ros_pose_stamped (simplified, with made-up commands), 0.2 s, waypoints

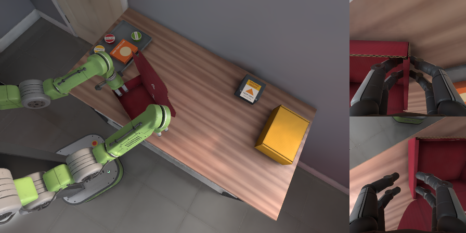R 570 -154 99, 6 17 -98, -6 98 17, 34, tips 18 -25 146, 18 25 147, -18 25 147, -18 -25 147. L 513 114 44, 13 -3 -99, -5 100 -3, 3, tips 19 8 145, 18 -11 146, -18 -11 146, -18 8 146. Base. Camera 469 -370 947, 22 23 -95, 85 -52 7
right_pose: {position: {x: 0.5703, y: -0.1536, z: 0.0987}, orientation: {x: -0.025, y: 0.995, z: 0.087, w: 0.033}}
right_gripper: {position: 0.0344}
right_thumb: {thumb_x: 0.0184, thumb_y: -0.0252, thumb_z: 0.1461}
right_index: {index_x: 0.0184, index_y: 0.0252, index_z: 0.1467}
right_middle: {middle_x: -0.0184, middle_y: 0.0251, middle_z: 0.1466}
right_ring: {ring_x: -0.0184, ring_y: -0.0249, ring_z: 0.1465}
left_pose: {position: {x: 0.5133, y: 0.1144, z: 0.0437}, orientation: {x: -0.026, y: 0.997, z: -0.016, w: 0.067}}
left_gripper: {position: 0.0029}
left_thumb: {thumb_x: 0.0185, thumb_y: 0.0082, thumb_z: 0.1453}
left_index: {index_x: 0.0184, index_y: -0.0106, index_z: 0.1457}
left_middle: {middle_x: -0.0184, middle_y: -0.0106, middle_z: 0.1460}
left_ring: {ring_x: -0.0184, ring_y: 0.0082, ring_z: 0.1459}
base: {forward: 0.0000, left: 0.0000, turn_left: 0.000}

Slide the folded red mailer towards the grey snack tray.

right_pose: {position: {x: 0.5699, y: -0.1545, z: 0.0986}, orientation: {x: -0.025, y: 0.995, z: 0.088, w: 0.032}}
right_thumb: {thumb_x: 0.0184, thumb_y: -0.0244, thumb_z: 0.1460}
right_index: {index_x: 0.0184, index_y: 0.0247, index_z: 0.1473}
right_middle: {middle_x: -0.0184, middle_y: 0.0251, middle_z: 0.1473}
right_ring: {ring_x: -0.0184, ring_y: -0.0248, ring_z: 0.1466}
left_pose: {position: {x: 0.5126, y: 0.1128, z: 0.0442}, orientation: {x: -0.027, y: 0.997, z: -0.014, w: 0.068}}
left_gripper: {position: 0.0000}
left_thumb: {thumb_x: 0.0185, thumb_y: -0.0148, thumb_z: 0.1323}
left_index: {index_x: 0.0184, index_y: 0.0243, index_z: 0.1228}
left_middle: {middle_x: -0.0184, middle_y: 0.0255, middle_z: 0.1231}
left_ring: {ring_x: -0.0184, ring_y: -0.0268, ring_z: 0.1229}
base: {forward: 0.0031, left: 0.0153, turn_left: -0.017}
